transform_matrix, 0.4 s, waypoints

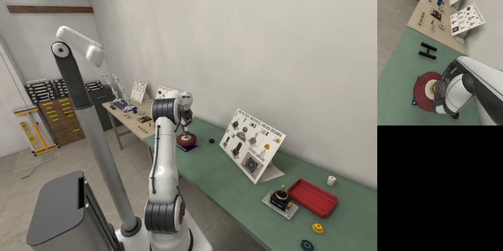R 460 575 124, 1 -17 -99, 27 95 -16, 28, tips 23 33 158, 23 100 159, 9 64 89, -15 61 80, -31 59 73. Base. Camera -22 -403 715, 42 79 -44, 86 -51 -10
matrix: -0.962 0.271 0.011 0.460 0.266 0.949 -0.167 0.575 -0.056 -0.158 -0.986 0.124; gripper: 0.028; thumb: 0.023 0.033 0.158; index: 0.023 0.100 0.159; middle: 0.009 0.064 0.089; ring: -0.015 0.061 0.080; little: -0.031 0.059 0.073
base: 0.000 0.000 0.000

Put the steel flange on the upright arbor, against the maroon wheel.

matrix: -0.963 0.268 0.013 0.460 0.262 0.950 -0.168 0.576 -0.058 -0.159 -0.986 0.121; gripper: 0.013; thumb: 0.025 0.055 0.150; index: 0.026 0.081 0.151; middle: 0.009 0.063 0.089; ring: -0.014 0.061 0.080; little: -0.030 0.059 0.073
